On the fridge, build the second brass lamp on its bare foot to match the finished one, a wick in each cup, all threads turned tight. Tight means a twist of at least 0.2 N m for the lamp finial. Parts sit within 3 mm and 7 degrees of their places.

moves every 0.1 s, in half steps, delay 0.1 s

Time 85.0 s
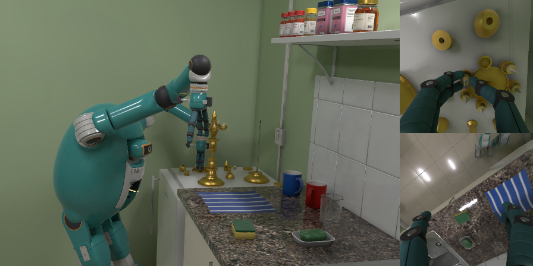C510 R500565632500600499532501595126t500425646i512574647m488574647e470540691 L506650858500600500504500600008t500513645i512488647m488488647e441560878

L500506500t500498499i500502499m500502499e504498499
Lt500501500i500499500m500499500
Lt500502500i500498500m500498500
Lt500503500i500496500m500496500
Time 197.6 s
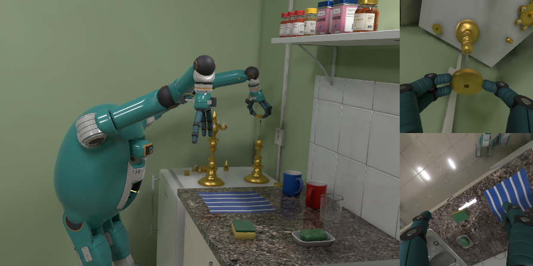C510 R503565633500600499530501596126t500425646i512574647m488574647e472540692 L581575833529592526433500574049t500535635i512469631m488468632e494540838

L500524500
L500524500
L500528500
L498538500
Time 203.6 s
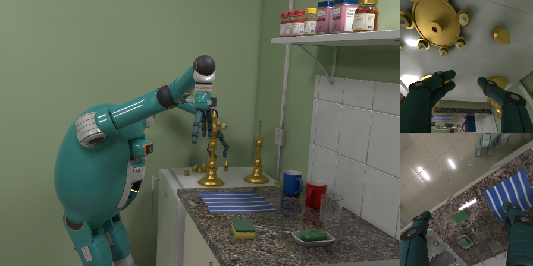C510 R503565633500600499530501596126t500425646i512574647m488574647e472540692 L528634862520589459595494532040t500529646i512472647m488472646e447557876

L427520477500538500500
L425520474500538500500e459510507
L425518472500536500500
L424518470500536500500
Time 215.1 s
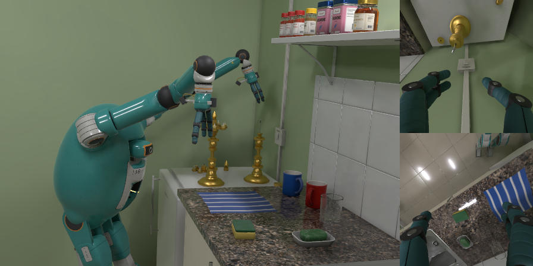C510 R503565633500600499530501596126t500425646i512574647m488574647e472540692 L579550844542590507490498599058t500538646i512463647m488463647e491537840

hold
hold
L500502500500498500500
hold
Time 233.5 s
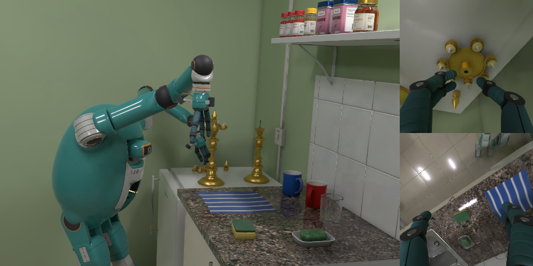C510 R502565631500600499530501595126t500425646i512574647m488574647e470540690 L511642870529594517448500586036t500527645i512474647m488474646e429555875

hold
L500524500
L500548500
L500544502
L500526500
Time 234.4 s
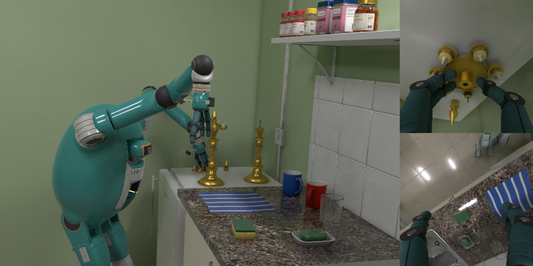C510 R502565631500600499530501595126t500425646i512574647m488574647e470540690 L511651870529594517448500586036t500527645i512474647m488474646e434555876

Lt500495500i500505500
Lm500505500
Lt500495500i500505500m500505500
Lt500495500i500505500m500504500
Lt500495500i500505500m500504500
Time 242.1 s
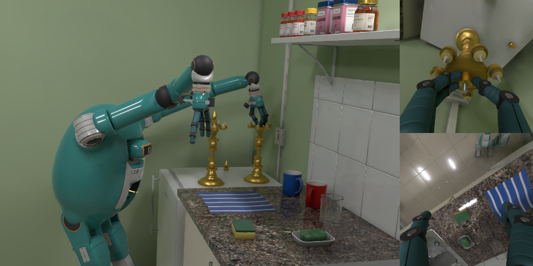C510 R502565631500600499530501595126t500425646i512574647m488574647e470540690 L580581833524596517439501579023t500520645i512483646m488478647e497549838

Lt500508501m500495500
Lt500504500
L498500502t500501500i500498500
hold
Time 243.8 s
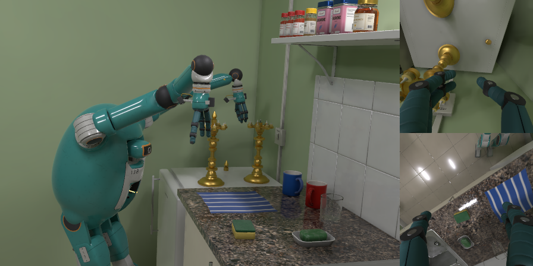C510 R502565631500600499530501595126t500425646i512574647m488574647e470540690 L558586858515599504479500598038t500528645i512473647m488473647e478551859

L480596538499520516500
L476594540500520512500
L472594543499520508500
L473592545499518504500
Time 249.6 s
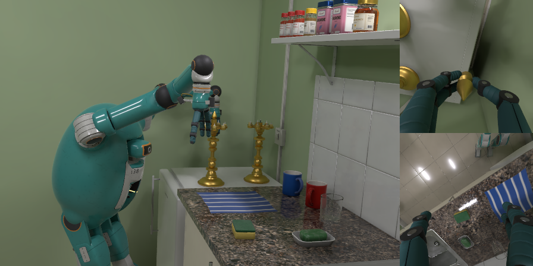C510 R502565631500600499530501596126t500425646i512574647m488574647e471540690 L521602893502600502455499589016t500517644i512484646m488485646e448550872

L453408520500464500500
L452408518500464502500
L454408518500464502500
L456414517498466502500
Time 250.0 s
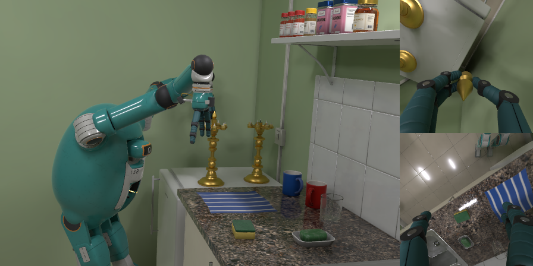C510 R501565631500600499530501595126t500425646i512574647m488574647e470540690 L511582897502600502432500573016t500517644i512484646m488485646e444548872

L464430514498472502500
L473450510500480502500e499484492
L487474506500490500500
hold
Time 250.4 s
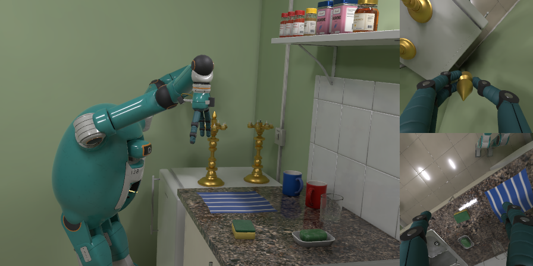C510 R502565631500600499530501595126t500425646i512574647m488574647e470540690 L505570900501600501421500562016t500517644i512484646m488485646e443545871

hold
hold
hold
B498501494
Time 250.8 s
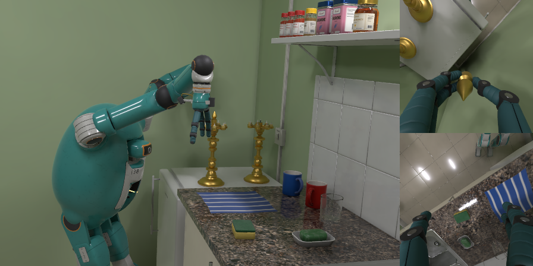C510 R502565631500600499530501595126t500425646i512574647m488574647e470540690 L505570900501600501421500562016t500517644i512484646m488485646e444545871

B496504484
B493506472
Lt500469483i500527487 B490509462
B487511452
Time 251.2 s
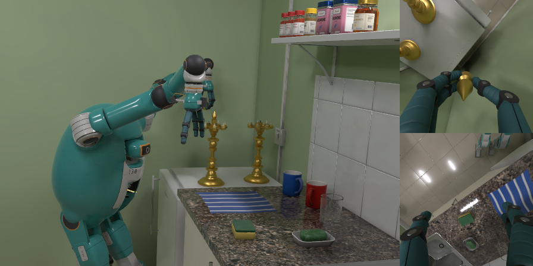C510 R491565627500600499537501593126t500425646i512574647m488574647e464540688 L515570895501600501426500568016t500517644i512484646m488485646e451545871

L498498500 B485513444
B483515436
B482517430
B481518426
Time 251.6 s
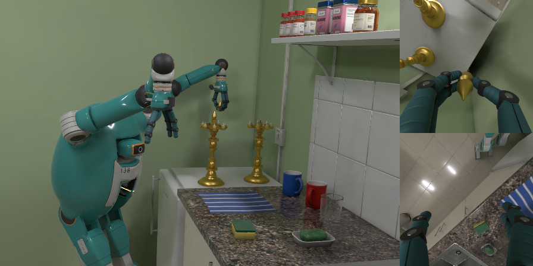C510 R461565621500600499554501584126t500425646i512574647m488574647e447540686 L537570879501600501441500581016t500517644i512484646m488485646e470545868

B481519424
B481519423
L500500500 B481518424
B481517427
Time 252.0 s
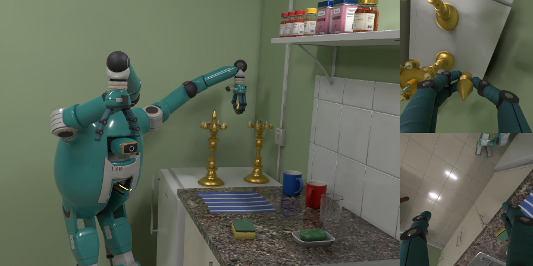C510 R426565622500600499572501569126t500425646i512574647m488574647e427540688 L559570855501600501461500592016t500517644i512484646m488485646e492545859

B482516431
B484515436
B485513444
B487511453
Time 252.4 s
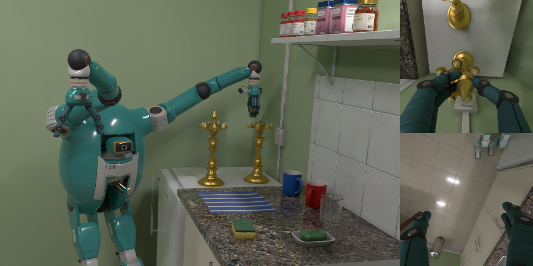C510 R396565628500600499585501553126t500425646i512574647m488574647e411540694 L573570831501600501480500598016t500517644i512484646m488485646e508545849

B490509462
B493507473
B496504484
hold
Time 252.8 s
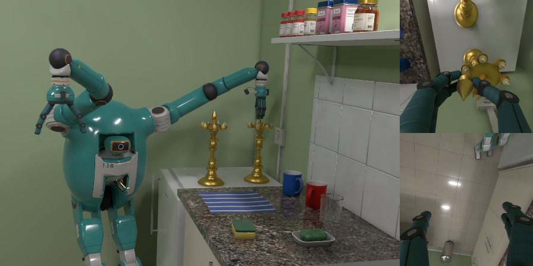C510 R384565633500600499589501546126t500425646i512574647m488574647e404540697 L578570819501600500489500599016t500517644i512484646m488485646e515545843

hold
hold
hold
hold
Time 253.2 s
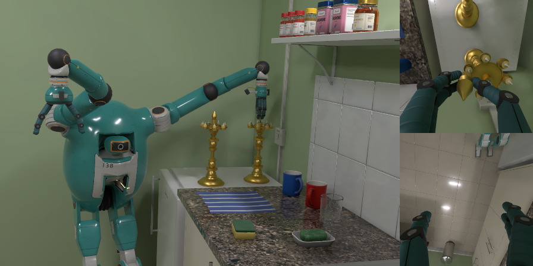C510 R384565633500600499589501546126t500425646i512574647m488574647e404540697 L578570819502600500489500599016t500517644i512484646m488485646e514545843

L503494518500492500500
L508486535500484500500
L510480549500478500500
L511478557500476502500
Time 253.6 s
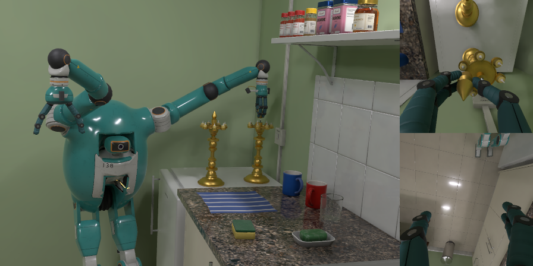C510 R384565633500600499589501546126t500425646i512574647m488574647e404540697 L579568826501600500479500598016t500517644i512484646m488485646e514544842

L510480551500478502500
L508484535502484500500
L505492517
hold
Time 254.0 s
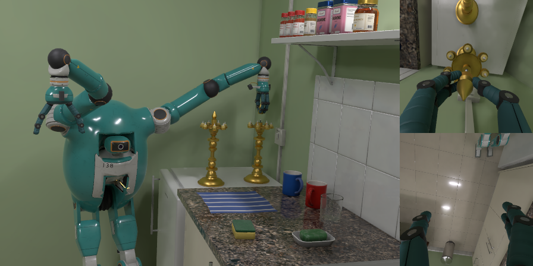C510 R384565633500600499589501546126t500425646i512574647m488574647e404540697 L581564834501600501467499594016t500517644i512484646m488485646e514540838

hold
L500498500
hold
hold
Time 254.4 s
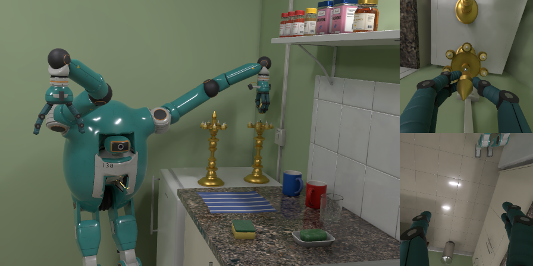C510 R384565633500600499589501546126t500425646i512574647m488574647e404540697 L581564834501600501467499594016t500517644i512484646m488485646e514540838

L500512500
L500526500e484490515
L500532500e480486515
L498530502498498500500e482488513
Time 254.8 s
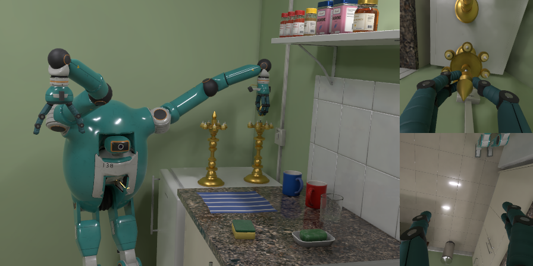C510 R384565633500600499589501546126t500425646i512574647m488574647e404540697 L581569834501600502467499595016t500517644i512484646m488485646e512539840

L498526500
L500522500500500500500
L500516500
L500512500
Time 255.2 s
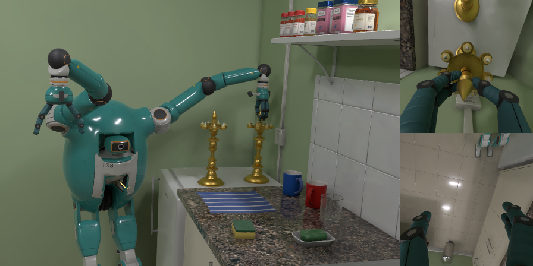C510 R384565633500600499589501546126t500425646i512574647m488574647e404540697 L581574834501600501467499594016t500517644i512484646m488485646e510538843

L500508500
L500504500
hold
L500504500
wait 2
L500504500500542500500
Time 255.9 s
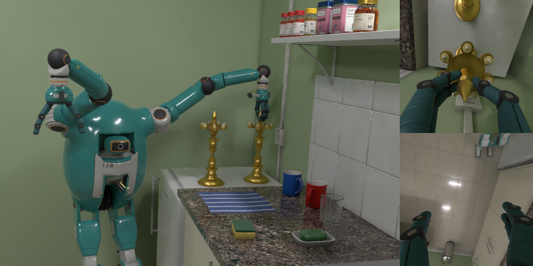C510 R384565633500600499589501546126t500425646i512574647m488574647e404540697 L581575834501600500467500594016t500517644i512484646m488485646e510538843

L500504500500586500500
L502504500502602500500
L502504500502602502500
L500504498502602502500
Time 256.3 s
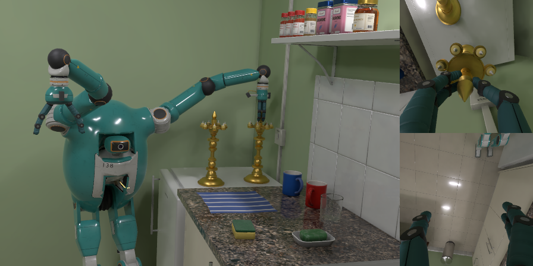C510 R384565633500600499589501546126t500425646i512574647m488574647e404540697 L582575834501600500526499597016t500517644i512484646m488485646e510539843

L500504498502604500500
L500504500500604500500e503512506
L500504500500604500500
L500504500502604500500
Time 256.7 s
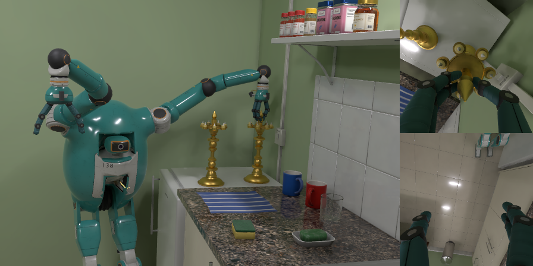C510 R384565633500600499589501546126t500425646i512574647m488574647e404540697 L582575834501600500586499551016t500517644i512484646m488485646e511541844

L500504498502602500500
L498504500502602500500
L498504500500604500500
L498504500500604500500e503510506
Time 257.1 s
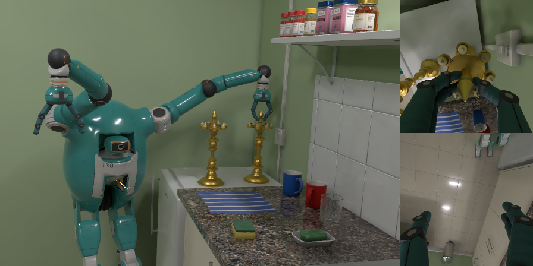C510 R384565633500600499589501546126t500425646i512574647m488574647e404540697 L582575834501600501597499477016t500518644i512484646m488485646e511541844

L498504500500602500500
L498504500500602500500
L498504500500604500500
L498504500500604500500
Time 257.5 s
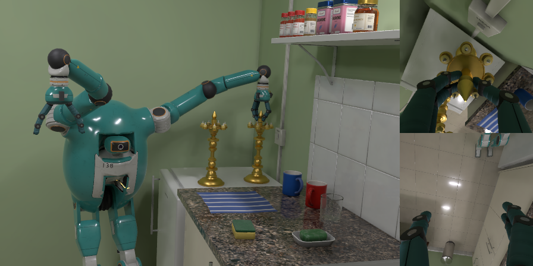C510 R384565633500600499589501546126t500425646i512574647m488574647e404540697 L581575834501600501554500416016t500517644i512484646m488485646e512543845

L498504502500604500500
L498504502500604500500
L498504502500602500500
L498504502500602500500e494492501
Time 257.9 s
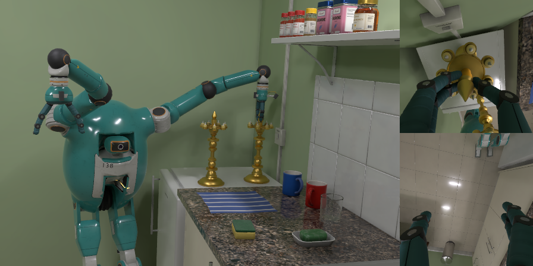C510 R384565633500600499589501546126t500425646i512574647m488574647e404540697 L581575834501600501479501402016t500517644i512484646m488485646e511543845

L500504502500604500500
L500504502500604500500
L500506502500602502500t500476489i500521491m500519492
L500506502500602502500t500492497i500508498m500507498
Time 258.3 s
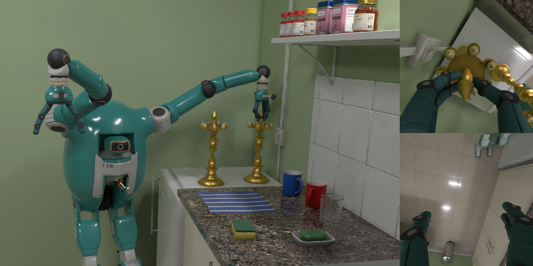C510 R384565633500600499589501546126t500425646i512574647m488574647e404540697 L581575834502600501417502445016t500517644i512484646m488485646e511542845

L500504502500596502500t500501500i500499500m500499500
L500506502500560500500t500502500i500498500m500498500
L500506500500522500500t500503500i500497500m500497500
Lt500503500i500497500m500497500
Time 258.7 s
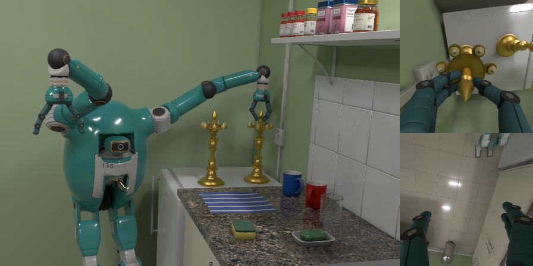C510 R384565633500600499589501546126t500425646i512574647m488574647e404540697 L581576834501600501400501496021t500520645i512482646m488483646e511543846

L500500500
L500500500500494500500t500500499
L500500500500456500500t500501500i500498500m500497500
L500500500500414500500
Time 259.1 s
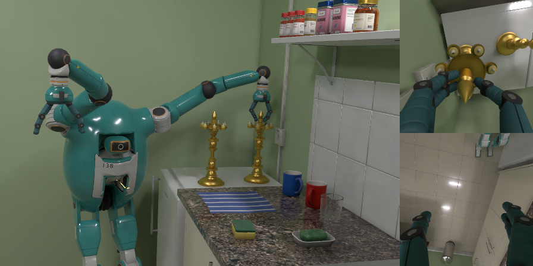C510 R384565633500600499589501546126t500425646i512574647m488574647e404540697 L581576834501600501400501490025t500522644i512479646m488481646e511542845

L500500500500396500500m500497500e502500500
L500500500500392500500t500501501i500499500
L500500498500392500500
L500500498500392500500
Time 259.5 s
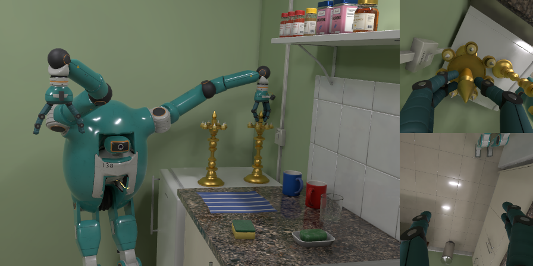C510 R384565633500600499589501546126t500425646i512574647m488574647e404540697 L581576834501600501436501423028t500523645i512478647m488478646e511542845

L502500500500392500500
L502500500500392500500
L502500500500392500500
L500500500500392500500e500498498
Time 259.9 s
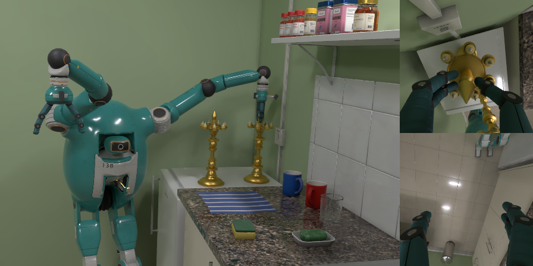C510 R384565633500600499589501546126t500425646i512574647m488574647e404540697 L581576834501600501513501401029t500524646i512478647m488477646e510540844

L500500500500392500500
L502500500500394500500
L502500500500392500500
L500500500500392500500
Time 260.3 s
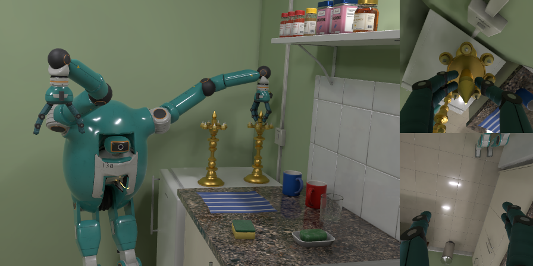C510 R384565633500600499589501546126t500425646i512574647m488574647e404540697 L582576834501600501581500442029t500524646i512478647m488477646e510539843

L500500502500392500500
L500500502500392500500e500496500
L500500500500392500500
L500500500500392500500
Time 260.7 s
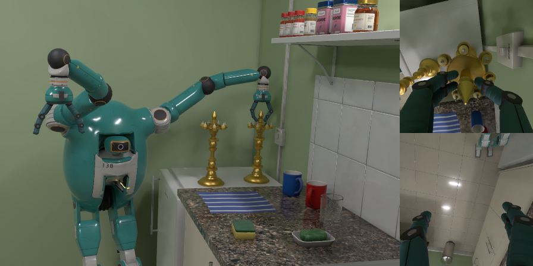C510 R384565633500600499589501546126t500425646i512574647m488574647e404540697 L582576834501600501598499520029t500524646i512478647m488477646e509537843

L500500500500394500500
L500500500500394500500
L500500502500392500500
L500500502500392500500e497494494
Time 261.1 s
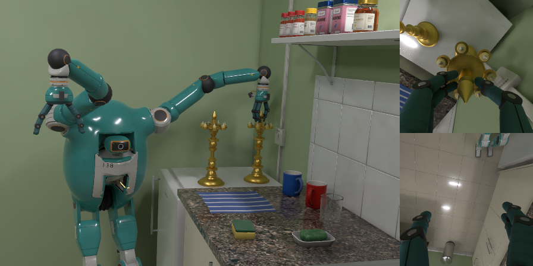C510 R384565633500600499589501546126t500425646i512574647m488574647e404540697 L581576834501600501553499585029t500524646i512477647m488477646e509534841

L498500500500392500500
L498500500500392500500
L498500500500392500500
L500500500500392500500t500496500i500504500m500503500
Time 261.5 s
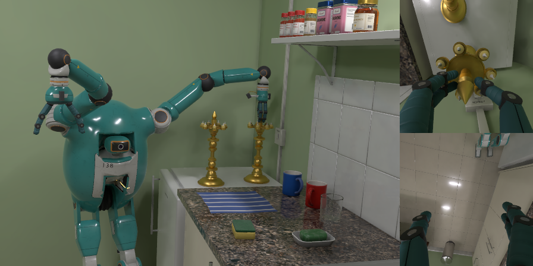C510 R384565633500600499589501546126t500425646i512574647m488574647e404540697 L581576834501600501474499596029t500524646i512477647m488477646e508532839

L500500500500392500500t500495500i500505500m500504500
L500500498500400500500t500495500e497492494
L500500498500438500500t500495500i500505500m500504500
L500500500t500500499m500504500
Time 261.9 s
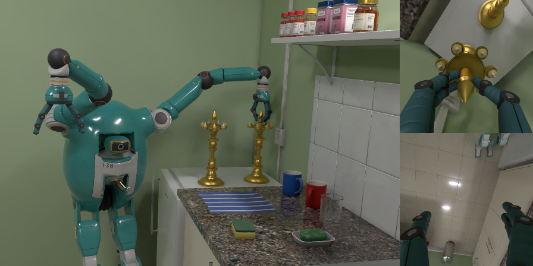C510 R384565633500600499589501546126t500425646i512574647m488574647e404540697 L581576834501600501415500552022t500520646i512482647m488481646e507530837

Lt500493497i500505498m500504499
Lt500481491i500514494m500512495
L500500500500508500500t500470485i500521490m500520491
L500500500500544498500t500470484i500521490m500520491
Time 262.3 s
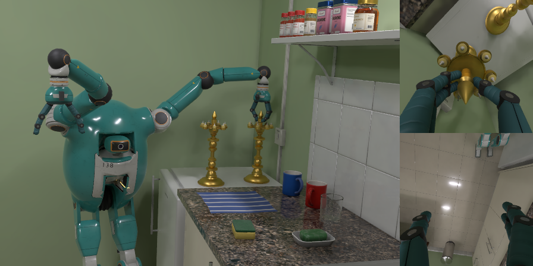C510 R384565633500600499589501546126t500425646i512574647m488574647e404540697 L581576834500600501413500550018t500518645i512484646m488483646e507530837

L500498502500584498500t500469484i500523490m500521491
L502498500500602500500t500470484
L502498500500606500500t500471484
L502498500500606500500t500472485i500522490
